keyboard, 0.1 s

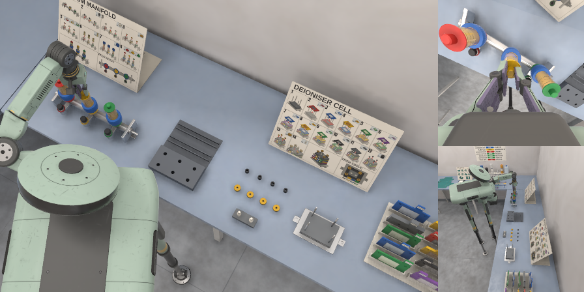R -542 1572 905, 0 100 0, 100 0 2, 13. Base. Camera 1771, -2 92 40, 100 2 0

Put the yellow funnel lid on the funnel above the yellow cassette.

> z16
